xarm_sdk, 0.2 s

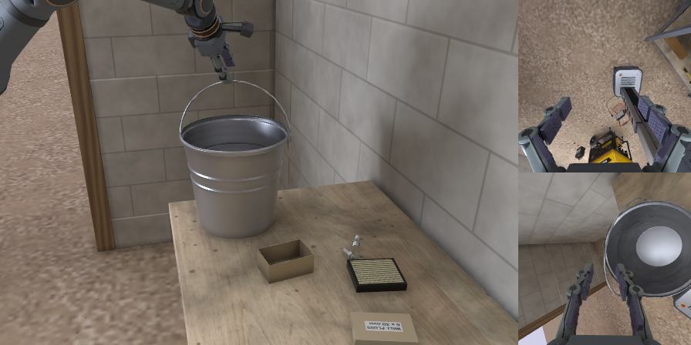R 612 -396 421, 65 11 -75, -70 -29 -65, 39. L 402 337 433, 0 0 -100, 0 -100 0, 106. Camera -332 -1066 682, 77 48 -42, 52 -85 0
right.set_servo_cartesian([612.4, -396.4, 420.7, -138.9, -6.4, -72.8])
right.set_gripper_position(315)
left.set_servo_cartesian([401.9, 336.8, 433.1, -179.9, 0.1, 0.0])
left.set_gripper_position(850)

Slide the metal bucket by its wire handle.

right.set_servo_cartesian([626.3, -393.9, 404.6, -138.5, -6.3, -72.8])
right.set_gripper_position(268)
left.set_servo_cartesian([402.0, 336.8, 433.1, -180.0, 0.0, 0.0])
